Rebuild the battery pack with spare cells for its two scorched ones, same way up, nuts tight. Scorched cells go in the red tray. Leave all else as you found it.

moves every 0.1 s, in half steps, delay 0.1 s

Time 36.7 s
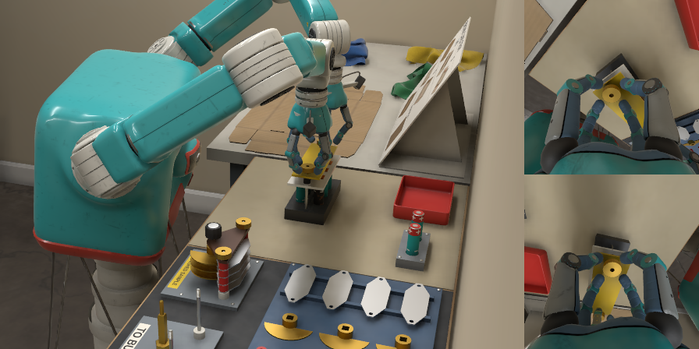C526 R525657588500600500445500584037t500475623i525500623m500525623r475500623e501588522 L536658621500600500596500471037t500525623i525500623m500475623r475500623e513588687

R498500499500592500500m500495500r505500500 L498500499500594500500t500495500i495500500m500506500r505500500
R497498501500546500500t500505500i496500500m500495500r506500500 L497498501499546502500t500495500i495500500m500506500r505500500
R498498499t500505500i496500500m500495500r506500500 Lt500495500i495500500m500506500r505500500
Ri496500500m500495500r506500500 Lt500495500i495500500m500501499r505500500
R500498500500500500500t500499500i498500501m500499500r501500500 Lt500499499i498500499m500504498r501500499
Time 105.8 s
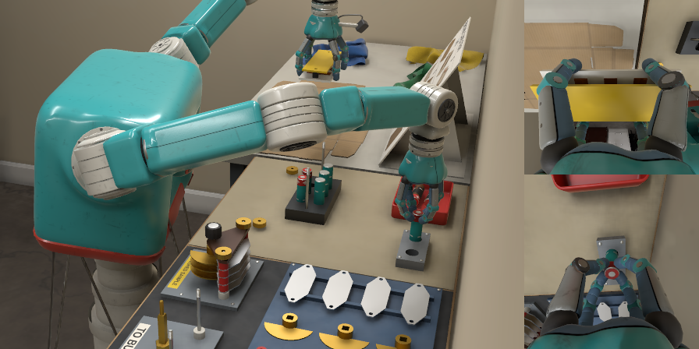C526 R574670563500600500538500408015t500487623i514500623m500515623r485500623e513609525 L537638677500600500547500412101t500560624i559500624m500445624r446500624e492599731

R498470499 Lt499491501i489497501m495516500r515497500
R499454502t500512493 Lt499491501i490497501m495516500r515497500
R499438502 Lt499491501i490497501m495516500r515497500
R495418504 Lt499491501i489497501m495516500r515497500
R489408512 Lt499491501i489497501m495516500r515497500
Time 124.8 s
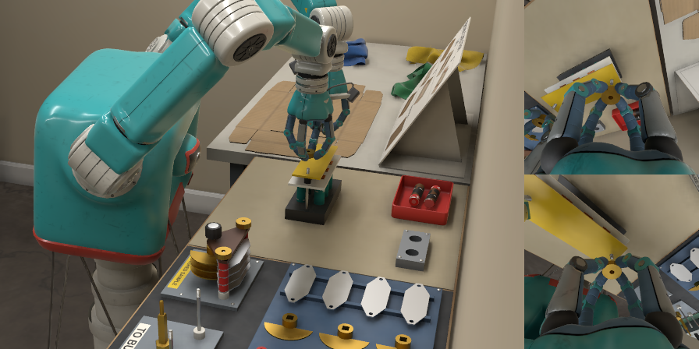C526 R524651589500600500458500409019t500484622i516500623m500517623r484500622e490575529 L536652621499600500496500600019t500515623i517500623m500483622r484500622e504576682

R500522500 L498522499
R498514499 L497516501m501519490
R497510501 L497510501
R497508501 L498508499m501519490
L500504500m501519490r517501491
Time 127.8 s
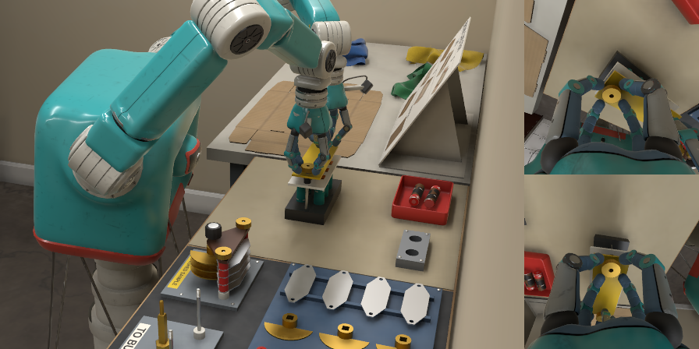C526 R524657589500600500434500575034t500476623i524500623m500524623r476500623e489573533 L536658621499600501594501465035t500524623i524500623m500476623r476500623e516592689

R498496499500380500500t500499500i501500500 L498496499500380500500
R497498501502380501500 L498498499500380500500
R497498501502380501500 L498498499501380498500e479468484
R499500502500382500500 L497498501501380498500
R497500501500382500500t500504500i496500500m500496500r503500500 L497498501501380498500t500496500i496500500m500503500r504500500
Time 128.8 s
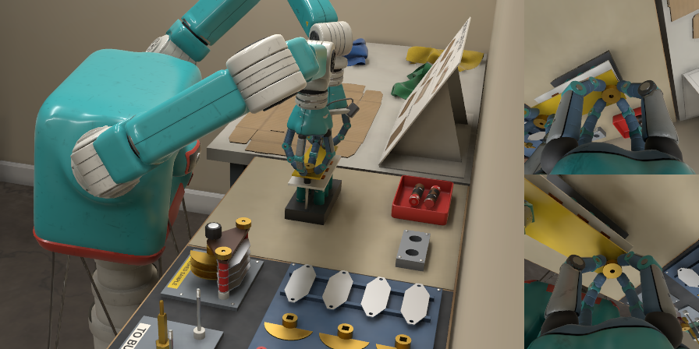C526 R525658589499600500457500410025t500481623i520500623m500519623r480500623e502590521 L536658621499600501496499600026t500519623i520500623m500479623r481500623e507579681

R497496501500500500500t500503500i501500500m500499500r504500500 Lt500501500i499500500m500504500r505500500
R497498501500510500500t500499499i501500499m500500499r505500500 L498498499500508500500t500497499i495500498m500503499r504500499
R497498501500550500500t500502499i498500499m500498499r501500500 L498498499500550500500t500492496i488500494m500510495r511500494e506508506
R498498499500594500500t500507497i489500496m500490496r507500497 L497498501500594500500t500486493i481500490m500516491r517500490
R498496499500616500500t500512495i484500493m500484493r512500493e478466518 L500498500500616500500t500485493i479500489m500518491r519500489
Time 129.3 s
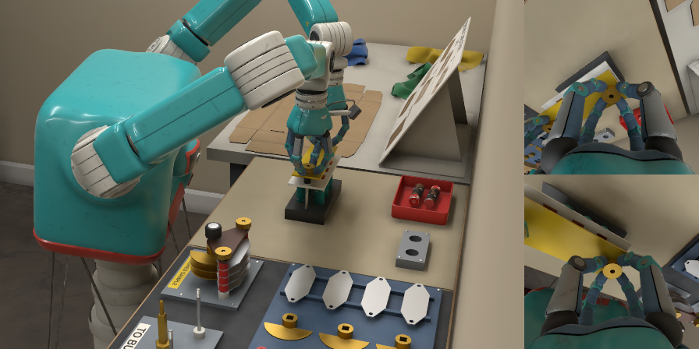C526 R524658589500600500437500423022t500483623i519500623m500518623r483500623e502589521 L536659621499600501521499598021t500517623i518500623m500483622r484500623e507579681

R498496499500620500500i485500493r513500493 L500496500500620500500t500486493
R498496499498620499500 L498496499497620501500
R497496498500620500500e474466524 L498496499499620502500i481500490m500517491
R497496498500620500500i486500494 L498496499500620500500
R497496498500620500500 L498496499500620500500e515524511
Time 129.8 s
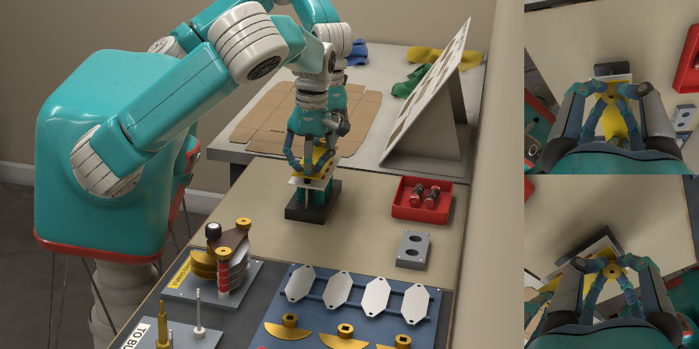C526 R525658589500600501402500522019t500484623i517500623m500517623r484500623e496580526 L536659621499600501597501526019t500516623i517500623m500483622r484500623e513588686

R497496498499620502500t500512494i484500492m500484492r514500492 L497496501499620502500
R497496498500620500500t500513494i482500491m500482491r516500491 L497496501499620502500
R498496499498620499500t500511495i485500493m500484492r514500493 L497496501498620499500
R497496501498612499500t500509496i487500494m500487494r511500494e468470544 L497496501498612499500t500490495i486500493m500513494r514500493e512520507
R497496501500568500500t500503498i496500498m500495498r504500498 L497496501500568500500t500497498i495500498m500505498r505500498
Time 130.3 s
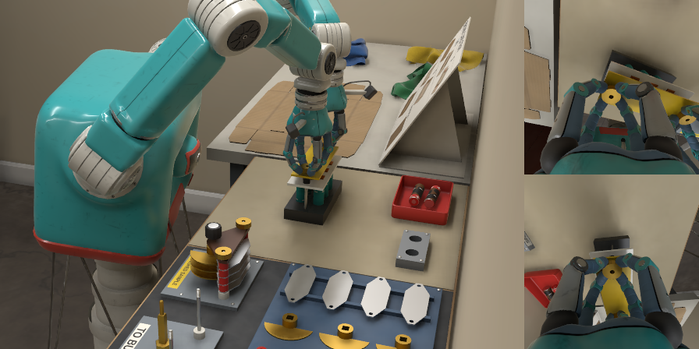C526 R524658588500600500476500597019t500484623i517500623m500517623r484500622e488572535 L536659621500600501566500425019t500516623i517500623m500483622r484500623e518595689

Rt500499500i501500500m500501500r499500500 Lt500501500i501500500m500499500r499500500
R498494499t500498500i502500500m500502500r498500500 Lt500502500i502500500m500498500r498500500
R499494502500490500500t500497500i503500500m500503500r497500500 L499496502500492500500t500503500i503500500m500497500r497500500
R499494502500450500500t500496500i504500500m500504500r496500500 L499494502500450500500t500504500i504500500m500496500r496500500
R499494502500406500500t500493500i506500500m500506500r494500500 L497494501500406500500t500506500i506500500m500494500r494500500
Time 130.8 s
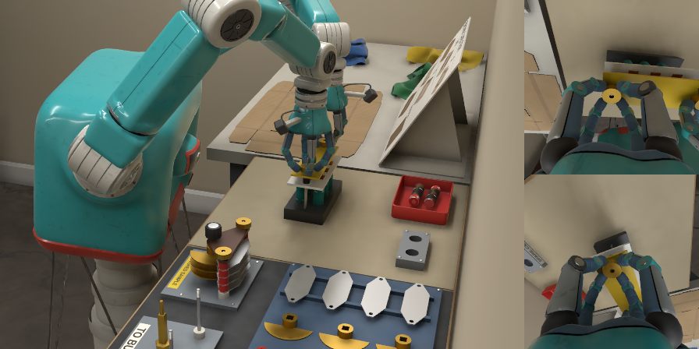C526 R524658589500600500488499599025t500481623i520500623m500520623r481500623e485570538 L536659621500600501556501417025t500520623i520500623m500481623r481500623e518596690

R498494499500386500500 L498494499500386500500
R498496499500382500500i503500500r496500500 L497496501500382500500r496500500e483470490
R497498501500380500500 L497496501501380498500
R497498501500380500500 L498496499501380498500
R497498501500382500500e525530477 L498498499500380500500
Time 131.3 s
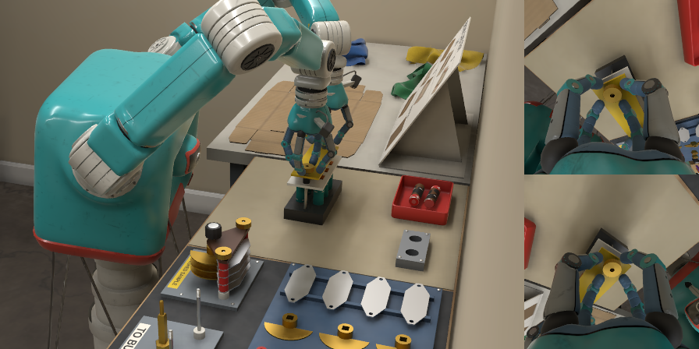C526 R524657589500600500408499539037t500475623i525500623m500525623r476500623e493578529 L536658621500600501600500508036t500525623i525500623m500475623r475500623e514590688

R497498501502380501500 L498498499500380500500
R497498501502380501500 L497498501501382498500
R498498499501380498500t500505500i495500500m500495500r503500501e522532482 L499498502501380498500t500496500i496500500m500503501r504500500e475466479
R500500500501382498500t500506500r504500500 L499500502500380500500t500495500i495500500m500504501r505500500
R497500501500390500500t500506500i495500500m500495500r505500500 L498500499500390500500t500495500i495500500m500504500r505500500
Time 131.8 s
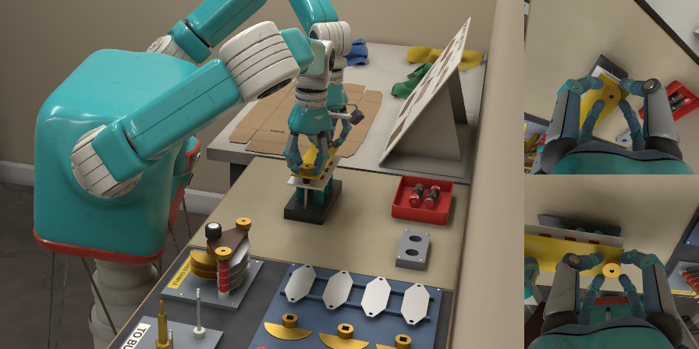C526 R524657588500600500424500435033t500477623i523500623m500523623r476500623e500586523 L536658621500600501537499593034t500523623i524500623m500476623r476500623e509582684

R497500501500430500500t500506500i494500500m500494500r506500500 L498500499500430500500t500495500i495500500m500506500r505500500
R499500502500474500500t500506500i495500500m500494500r505500500 L498498499500474500500t500495500i495500500m500506500r505500500
R497498501t500506500i494500500m500494500r505500500 L497496501t500495500i495500500m500505500r505500500
Rt500502499i498500499m500498499r502500499 Lt500500499i497500500m500501500r501500500
R497498501500508500500t500506496i491500495m500490495r508500496 L497498501500510500500t500494497i492500496m500509496r508500496
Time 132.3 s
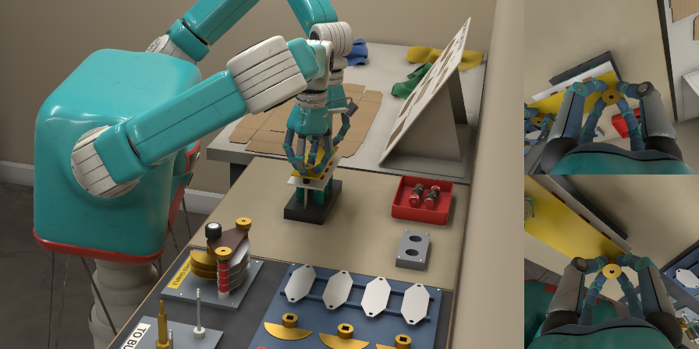C526 R524658588500600500458500409022t500483625i518500624m500519625r482500624e503591521 L536659621499600500496499600023t500518624i519500624m500481624r481500624e506578680

R497498501500550500500t500512493i484500491m500483491r516500492e491482508 L497498501500550500500t500489494i485500492m500516492r516500492
R498498499500594500500t500515492i479500488m500478488r520500489 L497496501500594500500t500485492i480500488m500521488r521500488
R498496499500614500500i480500490m500479489r519500490 L499496502500614500500t500486493
R498496499500618500500i481500490e476466518 L499496502500618500500i482500490
R498496499498620499500m500480489 L499494502500620500500r519500490
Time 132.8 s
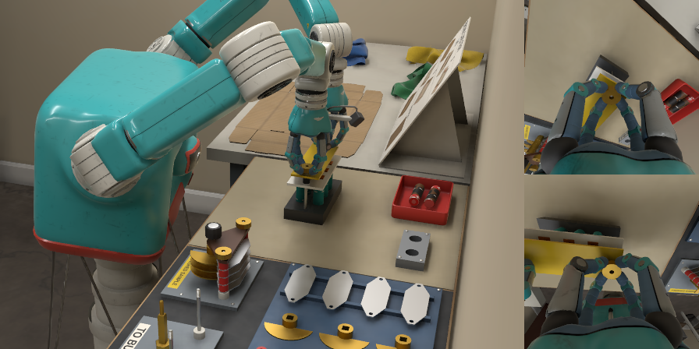C526 R524658588499600501410500456019t500484623i516500623m500517623r483500623e500586522 L536659621499600501560500580020t500516622i517500623m500483623r483500623e510583684

R498496499498622499500 L497494501500622500500e517526514
R498496499500620500500 L499494502499620502500
R499496497500620500500 L497494501499620502500
R498496499498620499500 L499496502500620500500
R498496499498620499500e467466537 L498496499500620500500e514524508
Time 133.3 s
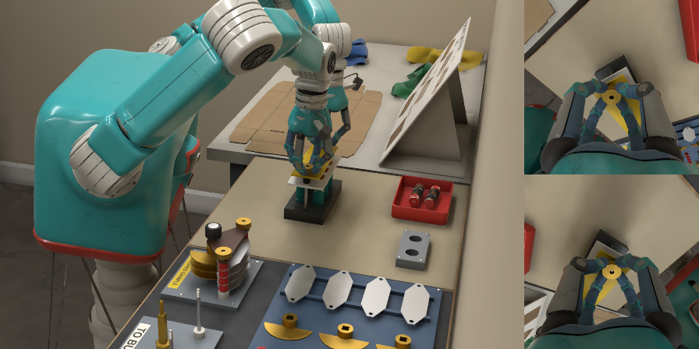C526 R524658588499600501421499561019t500485623i516500623m500517623r483500623e493577529 L536659621499600501598501482020t500516623i517500623m500483623r483500623e515591688

R497496498500620500500 L497494501499620502500
R498494499500612500500t500510495i486500493m500485492r514500493 L497494501499612502500t500490495i486500493m500515492r515500492
R498496499498570499500t500504499i495500498m500494498r505500498 L498494499500570500500t500497499i495500498m500505498r505500498
Rt500499500i501500500m500501500r499500500 Lt500501500i501500500m500499500r499500500
R498494499500502500500t500498500i502500500m500502500r498500500 L497494501t500502500i502500500m500498500r498500500
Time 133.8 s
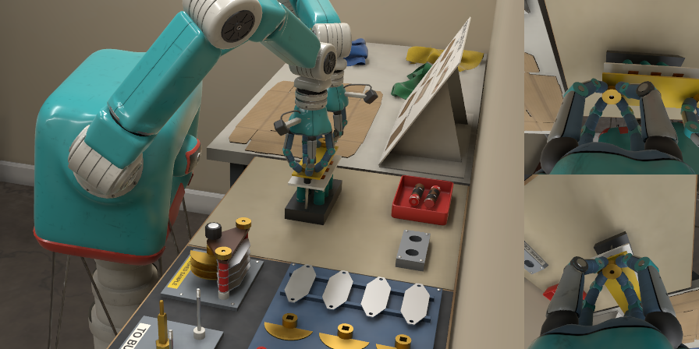C526 R524658588500600500495500600021t500484623i517500623m500518623r483500623e486570537 L536659621500600501550501414022t500517623i517500623m500482623r482500623e519597690

R500496500500492500500t500497500i503500500m500503500r497500500 L497494501500492500500t500503500i503500500m500497500r497500500
R499496502500450500500t500496500i504500500m500503500r496500500 L497494501500450500500t500504499i504500499m500496499r496500499e490482497
R497494501500406500500t500493500i507500500m500506500r494500500 L498494499500406500500t500505500i505500500m500495500r495500500
R498494499502384501500i505500500m500504500 L498494499501384498500i505500500
R497496501500380500500t500496500 L498496499501382498500t500503500
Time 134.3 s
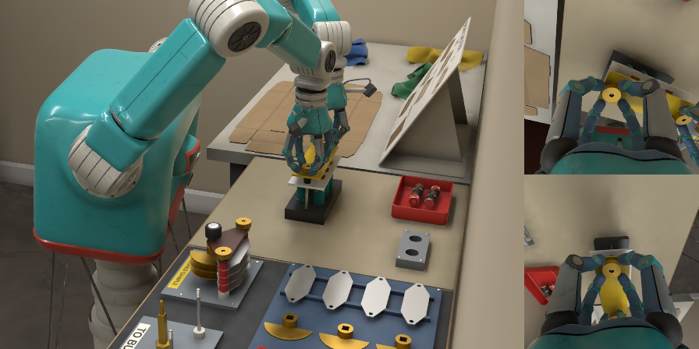C526 R524657588500600500452500587032t500478623i523500623m500524624r477500623e488573534 L536658621499600501583501445032t500523623i522500623m500477623r477500623e517594689

R497498501500380500500 L497496501500380500500t500502500
R497498501500380500500e526530476 L497496501500380500500m500499500r499500500e481468489
R499498502500380500500 L497498501501380498500
R497496501500380500500 L498498499501380498500
R497498501500382500500 L500498500501380498500
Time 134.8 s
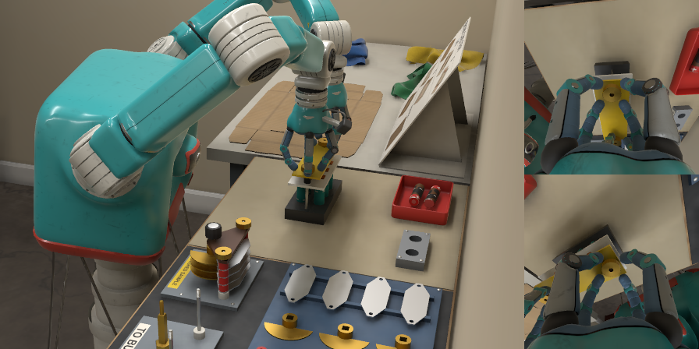C526 R524657589500600500400500495036t500475623i525500623m500525624r475500623e496581526 L536658621500600501587500550036t500525623i525500623m500475623r475500623e513587686

R498500499502382501500t500505500i496500500m500494499r504500500 L500498500501382498500t500496500i496500500m500504500r504500500
R497500501502380501500t500506500i495500500e521530484 L497500501500382500500m500505500r505500500e475468479
R497500501500388500500i495500500m500494500r505500500 L497500501500388500500t500495500i496500500r505500500
R497500501500430500500t500506500i495500500m500495500r505500500 L497498501501428498500t500495500i496500500m500505500r505500500
R497500501500474500500t500501500i495500500m500495500r505500500 Lt500496500i496500500m500505500r505500500
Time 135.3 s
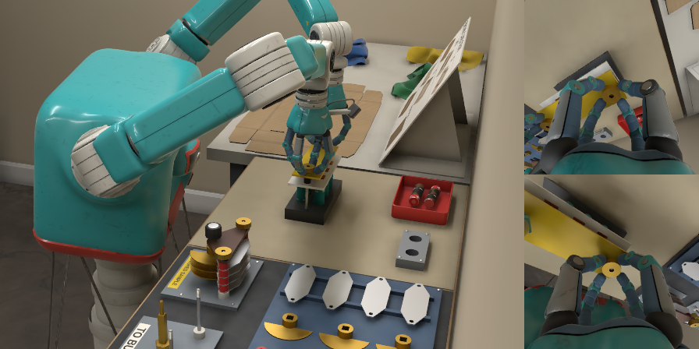C526 R524658588500600500454500411026t500480624i521500623m500520623r479500623e502590521 L536658621500600501500499600028t500521623i521500623m500479623r479500623e507579681

Ri499500500m500494500r505500500 Lt500496500i496500500m500505500r505500500
R497498501m500499499r505500500 Lt500495500i495500500m500505500r505500500
R497498501500510500500t500504498i495500498m500496498r503500499 L497496501500508500500t500501500i495500500m500501500r501500500
R499498502500550500500t500510496i487500494m500489494r509500495 L497498501499550502500t500498499i497500499m500505498r505500498
R499498502500594500500t500512495i482500492m500484493r513500493 L498498499499594502500t500492496i490500495m500513494r513500494
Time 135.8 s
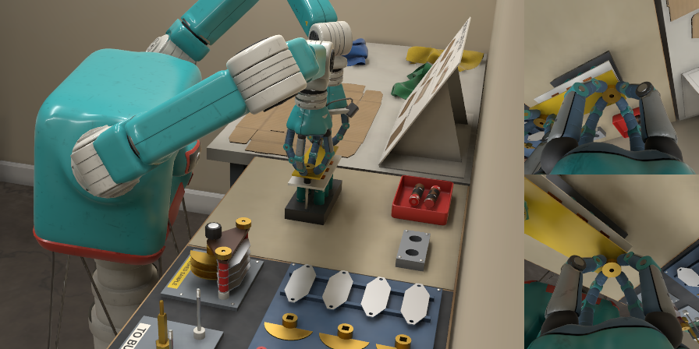C526 R524658588500600500452500412023t500481623i519500624m500518623r483500624e502591521 L536658621500600501502499600022t500518624i517500624m500482624r482500624e506578680

R499498502500616500500m500485493e479466516 L500498500500616500500t500489495i487500493m500516492r517500491
R498496499498620499500i484500493 L499498502500618500500
R497496501498620499500i485500493 L497496501499620502500i487500493r515500492
R499496502500620500500 L497496501499620502500
R500496500500620500500e473466526 L497496501500620500500
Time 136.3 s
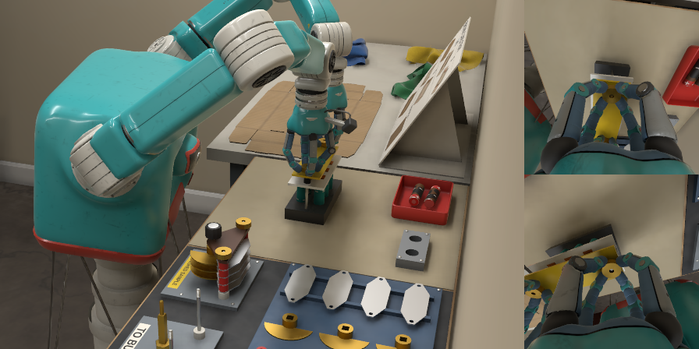C526 R524658589499600500400499500021t500483623i518500623m500517623r484500623e498583525 L536659621499600501589500546019t500517623i516500623m500484623r484500623e512586686

R498496499498620499500 L497496501498620499500e515526511
R498496499498620499500 L497496501499620502500
R498496499500620500500 L498496499499620502500
R498496499500620500500t500511495i484500492m500484492r514500493 L498496499500620500500e514524508
R498496499498612499500t500509496i487500494m500487494r511500494 L497496501498612499500t500493497i490500496m500511495r511500495
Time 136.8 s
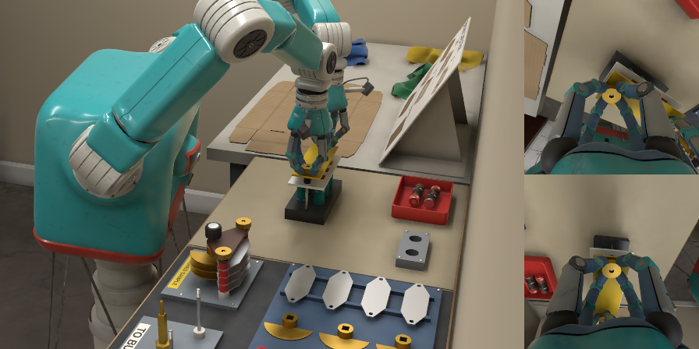C526 R525658589499600501455499589020t500483623i518500623m500517623r483500623e490574532 L536659621499600501581501441019t500516623i516500623m500484623r484500623e517594689

R498496499498570499500t500503499i496500498m500496498r504500498 L497496501500570500500t500498499i497500499m500504499r504500499
Rt500499500i501500500m500501500r499500500 Lt500501500i501500500m500499500r499500500
Rt500498500i502500500m500502500r498500500 Lt500502500i502500500m500498500r498500500
R498496499500490500500t500497500i503500500m500503500r497500500 L497498501500492500500t500503500i503500500m500497500r497500500
R498494499500450500500t500496500i504500500m500504500r496500500 L497496501500450500500t500504500i504500500m500496500r496500500
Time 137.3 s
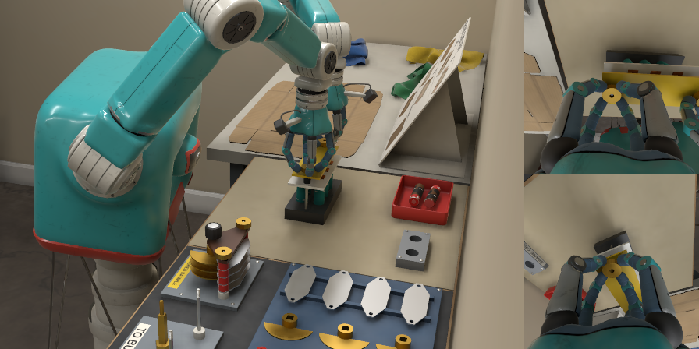C526 R525658589500600500495500600025t500481624i520500624m500519624r482500623e486571538 L536659621500600501551501414024t500519623i518500623m500482624r481500624e519597690

R498494499500406500500t500494500i505500500m500506500r494500500 L498494499500406500500t500506500i506500500m500493500r493500500
R497496501502384501500 L500494500501384498500r495500499e484472491
R497496501502380501500 L498496499501382498500m500496499
R497496501500382500500 L498496499501382498500i502500500e481468489
R497498501500382500500e523528476 L498496499500380500500
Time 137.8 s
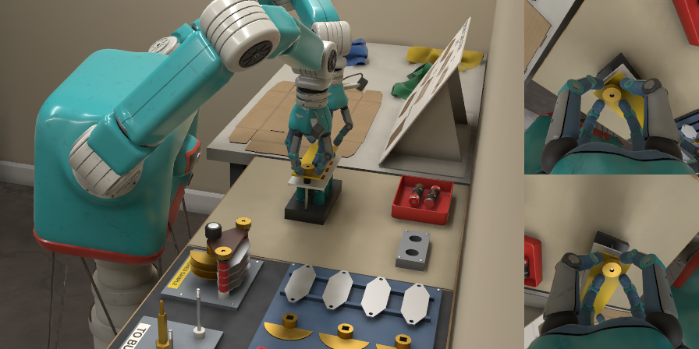C526 R525657588499600501419499558037t500475624i525500624m500525624r476500623e492577529 L536658621500600501599501485036t500525623i524500623m500475623r476500623e516592688

R497498501500380500500 L497496501500380500500
R498498499501380498500 L497498501501380498500
R498498499503380499500 L498498499501380498500
R497500501500382500500t500505500i495500500m500495500r504500501e522532482 L498498499501382498500t500495500i496500500m500504500r504500500e479468481
R499500502500382500500t500506500i494500500m500494500 L499500502501382498500t500494500i495500500
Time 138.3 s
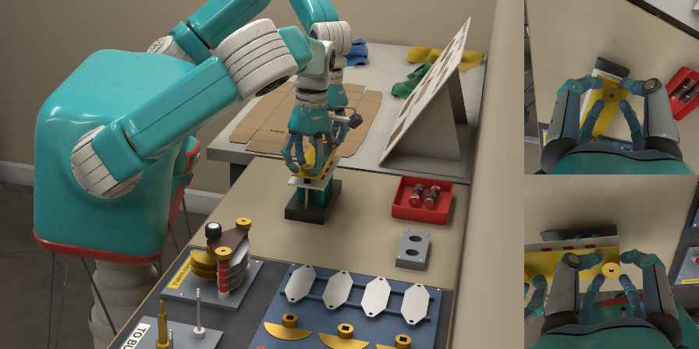C526 R525657588500600501412500453037t500475624i525500624m500525624r475500623e499586523 L536658621499600501557500582037t500525623i525500623m500475623r475500623e511584685

R496500502500388500500t500506500i494500500m500494500r505500500 L499500502501388498500i495500500m500504500r505500500
R498500499500430500500t500506499i494500499m500494499r506500499 L498500499500428500500t500494500i495500500m500504500r505500500
R498500499500474500500t500506499i494500499m500494499r506500499 Lt500495500i495500500m500504500r505500500
Rt500506500i494500500m500494500r506500500 Lt500498500i495500500m500504500r505500500
Rt500501500i499500500m500499500r501500500 Lt500500499i499500500m500505500r503500500
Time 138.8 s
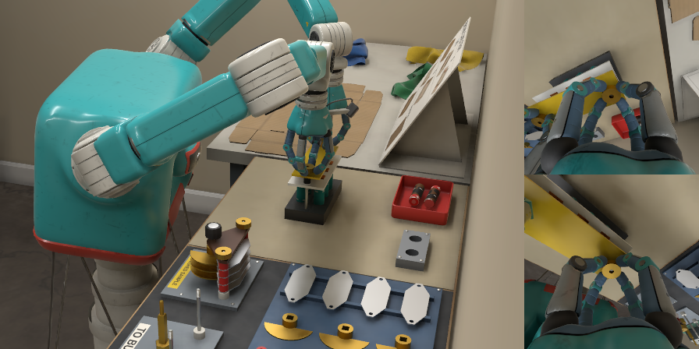C526 R525658588500600500458500409022t500483623i518500623m500518623r482500623e503592520 L536659621499600501496499600024t500518624i519500624m500480623r481500623e507579681

Rt500505497i492500496m500492496r508500496 L498498499500500500500t500496498i495500498m500503499r504500498
R497498501t500510494i484500491m500484491r515500492 Lt500490495i488500494m500510495r511500494
R497498501500528500500t500514492i480500488m500480488r519500489e494488506 L497498501500526500500t500485493i481500490m500516491r518500490
R497496501500574500500m500481489 L497498501500574500500t500488495i485500493m500512494r514500494
R497496501500606500500i481500490 L497496501500608500500r513500494
R497496501500618500500e478466518 L497496501499618502500
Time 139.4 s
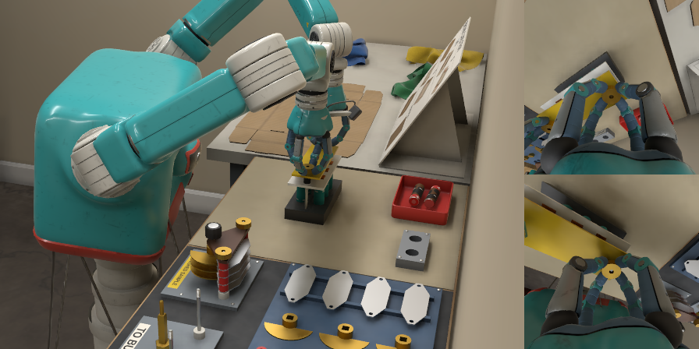C526 R524658588500600500436500423019t500484623i516500623m500516623r484500623e502589521 L536659621499600501521499598020t500516623i517500623m500483622r483500622e508580682

R497496501498620499500 L497496501499620502500t500490495
R497496501498620499500 L497496501497620501500e517526514
R498496499500622500500 L497496501500620500500
R498494499500622500500 L497496501500620500500
R498494499498620499500t500511495i484500492m500484492r515500493e470464531 L497496501499620502500
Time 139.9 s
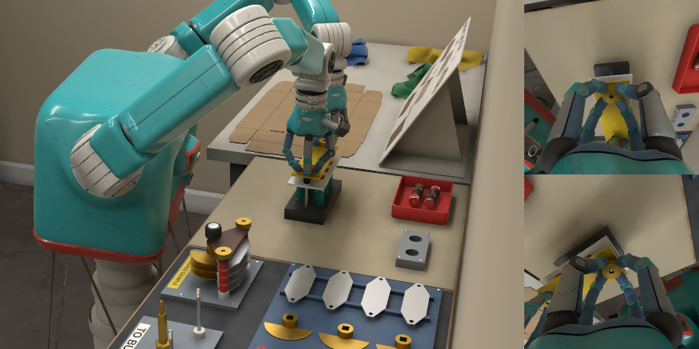C526 R524658589500600501402499522019t500484623i516500623m500516623r484500622e496581526 L536659621500600501597500526020t500516623i517500623m500483622r483500623e514588687

R498496499498620499500t500509495i486500493m500486493r513500493 L497496501499620502500
R497496501500620500500t500509496i487500494m500487494r512500494 L497496501500620500500t500489495i486501493m500513494r514501493
R497494501500620500500 L497496501500620500500t500488494i484501491m500515492r516501491e511524509
R498494499498592499500t500505498i493500497m500493497r507500497 L497496501500594500500t500494497i492500496m500508496r508500496
R498496499498544499500t500501500i499500500m500499500r501500500 L497496501500546500500t500501500i500500501m500500501r500500501
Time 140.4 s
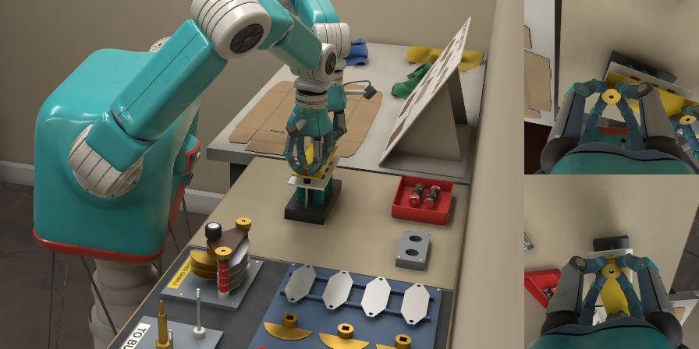C526 R524658589499600501476499597019t500484623i516500623m500516623r483500623e488572535 L536659621500600501566501425020t500516623i517500623m500483622r483500623e518596690

R498494499500510500500t500499500i501500500m500501500r499500500 Lt500502500i502500500m500498500r498500500
Rt500497500i502500500m500502500r497500500 Lt500502500i503500500m500497500r497500500
R500494500500472500500t500496499i503500499m500503499r496500499 L499496502500472500500t500503499i503500499m500496499r497500499
R500494500500426500500t500493499i507500499m500506499r494500499 L499494502500426500500t500507500i506500500m500493500r494500500
R498496499500392500500t500495500r495500500 L498494499500392500500m500495500e485472494
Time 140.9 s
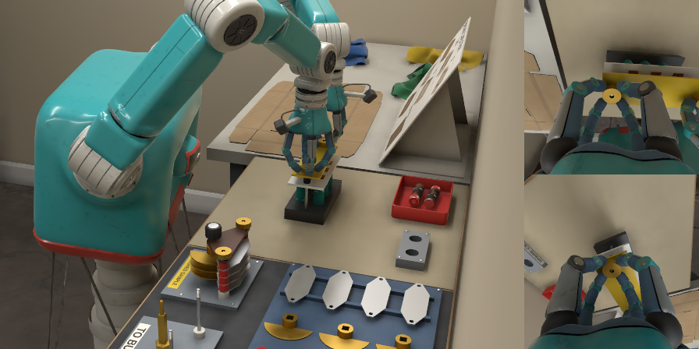C526 R524658589500600500488500599025t500481623i519500623m500519623r480500623e487572536 L536659621500600501556501417026t500520623i519500623m500480623r480500623e518597690

R498496499500382500500i505500500 L498494499500382500500
R497496501502380501500t500498501r498500501e526528471 L498496499501380498500t500501500
R499496502502382501500t500499500 L498498499501380498500i501500500
R497498501500382500500 L498496499501380498500
R497498501501382498500 L497496501501382498500
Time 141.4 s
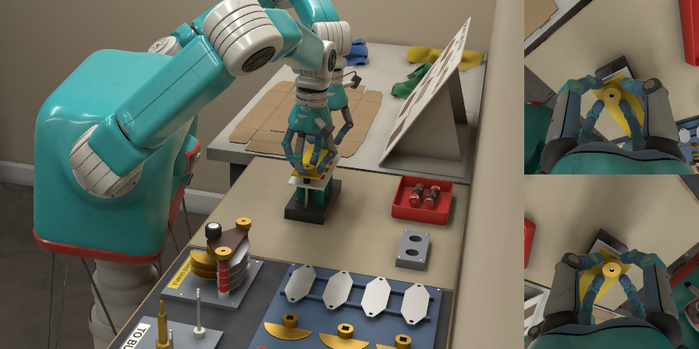C526 R524657589499600500408499539036t500475623i525500623m500525623r475500623e494579527 L536658621499600501600501508037t500525623i525500623m500475623r475500623e514590688

R497498501500380500500 L497498501501380498500e479468484
R497498501500380500500 L499498502500380500500
R499500502502380501500t500504500i496500500m500496500r505500500 L500498500500382500500t500495500i494500500m500504501r505500500
R499502502502380501500e520532486 L498502499501382498500
R498500499500408500500t500504500i496500500r506500499 L498500499501406498500t500495500m500504500r505500500
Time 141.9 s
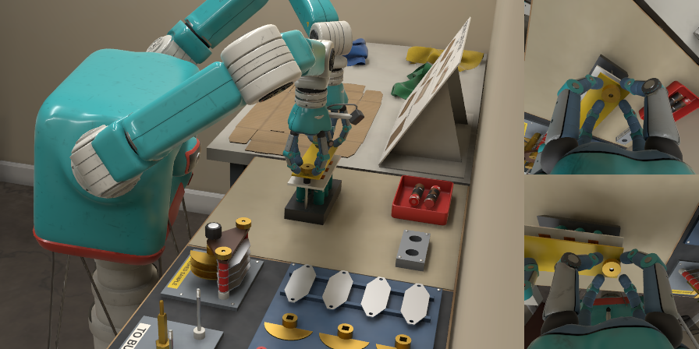C526 R524657589500600500424500435035t500476623i525500623m500524623r476500623e501589522 L536658621499600501538500593035t500524623i524500623m500475623r476500623e509582684

R497498498500454500500t500504500i496500500m500496500r506500499 L497498501500452500500t500495500i494500500m500506500r505500500
R497498501t500504500i496500500m500496500r505500500 L499498502500488500500t500495500i494500500m500506500r505500500
Rt500504500i496500500m500496500r504500500 L500498500t500495500i494500500r505500500
Rt500499500i496500500m500496500r499500500 Lt500500499i499500499m500501500
R499498502500526500500t500501500i499500500m500499500r502500499 L500498500500528500500t500494497i490500495m500509496r508500496
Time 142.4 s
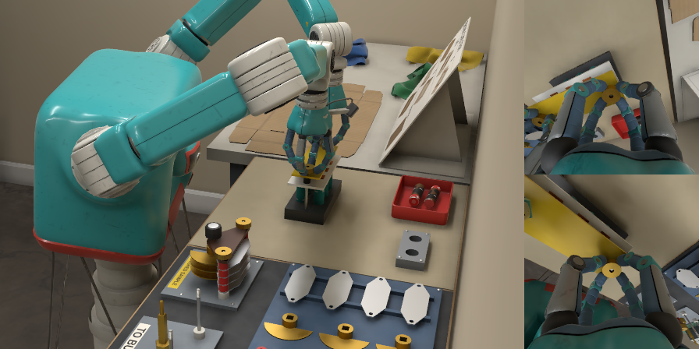C526 R524658588499600500457500409024t500481623i519500623m500519623r482500624e503591521 L536659621499600501496499600023t500518624i518500625m500481624r482500624e507579681

R499498502498574499500t500506497i492500496m500492496r510500495 L500498500500574500500t500489494i483500491m500516492r515500492
R499498502498608499500t500511495i485500492m500486492r517500492 L497498501499608502500e520524518
R500498500499618497500i486500493m500487493r515500493 L497498501497618501500m500514493r513500493
R500496500501620498500r513500494e476464518 L498496499500618500500
R500496500500620500500 L497496501500620500500
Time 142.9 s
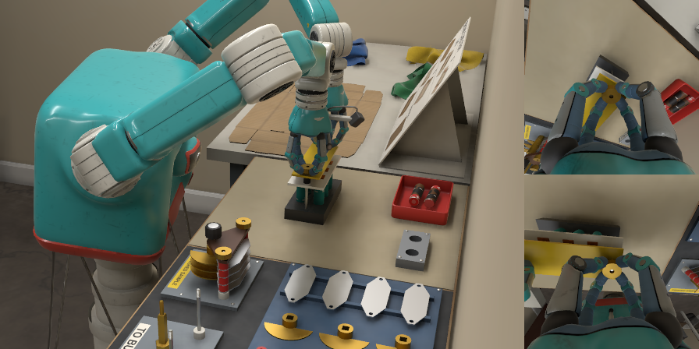C526 R524658589500600500410500457020t500484622i517500622m500517622r484500622e500586523 L536659621499600501560500580020t500517623i517500623m500483623r483500623e511584685

R500496500500620500500m500487494r514500493 L497496501500622500500
R502496501498620499500t500509496i486500493m500486493r515500492 L497496501499622502500
R500494500498620499500i485500493m500485493r516500492 L498496499499620502500e515524511
R501494498500620500500t500510495i484500492m500484492r517500491 L498496499499618502500
R499496497500620500500t500511494i482500490m500483491r518500490e468466535 L498496499498620499500
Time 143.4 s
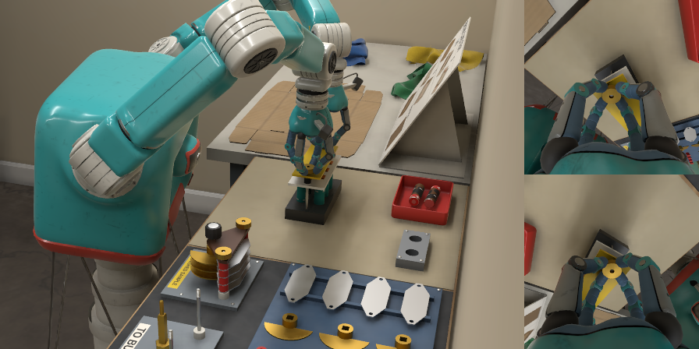C526 R525658589500600500421500562020t500484622i517500622m500517622r484500622e494578529 L536659621499600501598501481020t500517623i517500623m500483623r483500623e516592688

R498494499498620499500 L497496501498622499500
R500494500498594499500t500506498i491500496m500491496r510500496 L497496501500594500500t500495498i492500497m500507497r507500497
R500494500500544500500t500500501i500500501m500500501r500500501 L497496501500544500500t500499500i499500500m500500501r501500500
R497496498t500498500i502500500m500502500r499500500 Lt500502500i501500500m500498500r499500500
Rt500497500i503500500m500503500r497500500 Lt500503500i503500500m500498500r497500500
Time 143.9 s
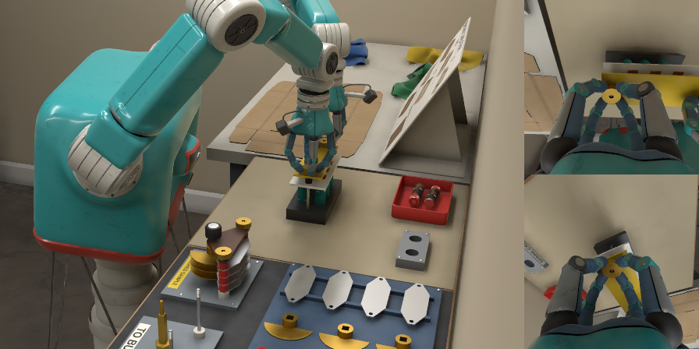C526 R525658589500600500496500600021t500483623i518500623m500517623r484500623e487571537 L536659621500600501550501413022t500517623i518500624m500482624r483500623e519598690

R496496500500472500500t500496499i503500499m500503499r497500499 L497496501500472500500t500504499i503500499m500497499r496500499
R496494500500426500500t500495500i505500500m500505500r494500500 L498494499500426500500t500506499i507500499m500494499r494500499e490480494
R496496500500394500500t500495500i505500500m500505500r494500500 L500494500500392500500t500505500r495500500
R498496499500382500500r495500500 L500494500500382500500i504500500m500496500
R499496502500380500500 L499496502500382500500e484470488
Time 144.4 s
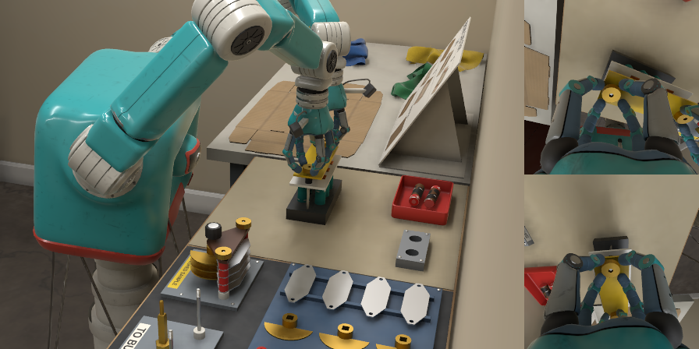C526 R525658588500600500451500587032t500477623i523500623m500523623r477500623e490574532 L536658621500600501583500445033t500524623i524500623m500477623r477500623e517594689

R497496501500380500500r499500500 L497498501503380499500
R498498499502382501500 L498496499503380499500r499500500
R498498499502382501500 L498496499501380498500
R499498502500382500500e520530481 L498498499499380497500
R497498501500380500500 L497498501500382500500e478468483
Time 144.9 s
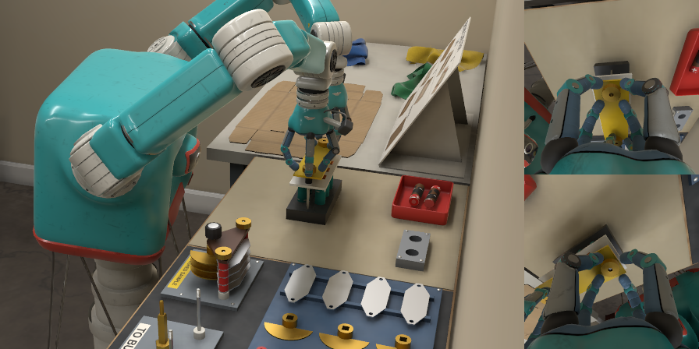C526 R525657588499600500400499496036t500475623i525500623m500524623r475500623e498584524 L536658621500600501587500550036t500525623i525500623m500475623r475500623e513587686

R497500501500380500500t500504500i496500500m500496500r504500500 L497498501500382500500t500495500i495500500m500505500r504500500
R498502499503380499500 L500500500501380498500
R497502501502406501500r504500500 L499502502501406498500t500495500i495500500m500505500r504500500
R497498501500454500500t500504500i496500500m500496500r504500500 L497498501500454500500t500495500i494500500m500505500r505500500
Rt500504500i496500500m500496500r504500500 Lt500495500i495500500m500505500r505500500
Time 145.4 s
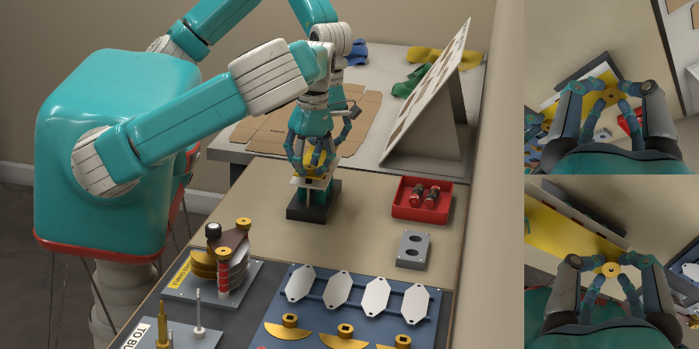C526 R525658588499600501453500412029t500479623i521500623m500521623r478500623e503592520 L536659621500600501501499600027t500520623i521500623m500479623r478500623e507579681

Rt500504500i496500500r504500500 Lt500495500i494500500m500505500r505500500
Rt500499500i501500500m500496500r505500500 Lt500501500i494500500m500501500r505500500
Rm500496500r505500500 Lt500497499i495500498m500504498r504500499
R497498501500508500500m500501500r505500500 L500498500500508500500t500491496i488500494m500512494r511500495
R499498502500550500500t500505499i493500498m500496498r504500498e489482507 L500498500500550500500t500486493i482500489m500519490r518500490
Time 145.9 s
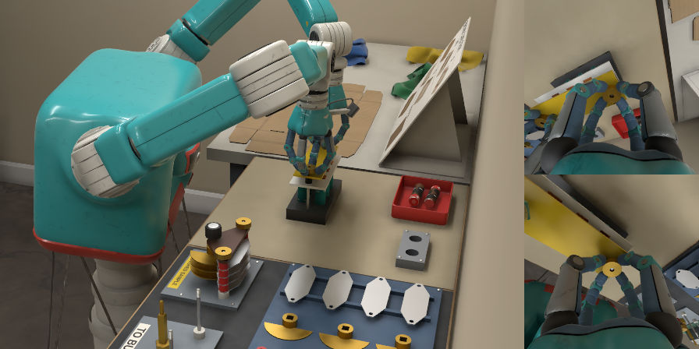C526 R525658588500600500457500410024t500480623i521500623m500517623r483500623e503592520 L536659621499600501496499600022t500518624i517500624m500482624r482500624e507579681

R500498500500594500500t500510496i486500494m500489494r511500494 L498498499500594500500t500486492i480500488m500520489r519500489
R500498500498616499500i487500495m500490495r510500494 L497498501500614500500
R498496499498618499500t500509496i487500495m500489495r512500494 L497496501499618502500
R498496499500620500500t500510496i486500494m500487494r514500493e476464521 L498496499499620502500t500487493
R497496498500620500500t500511495i484500493m500486493r515500492 L498496499500620500500
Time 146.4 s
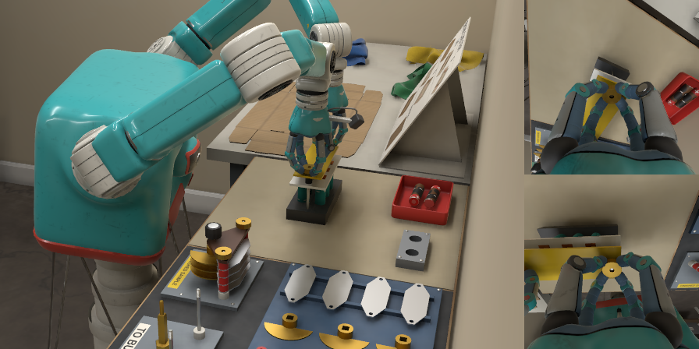C526 R525658589500600500406500467020t500482623i518500623m500516622r485500623e500586523 L536659621499600501568500573019t500516623i516500623m500484623r483500623e512585685

R497496498498620499500t500512494i483500491m500484491r517500490 L497496501498620499500e515524513
R498496499498620499500t500513494i482500491m499483491r518500490 L497496501499620502500
R497496501500620500500m499483491 L497496501499620502500
R497496498500620500500m499483491 L497496501500620500500
R497496498500620500500 L497496501500620500500e512522507
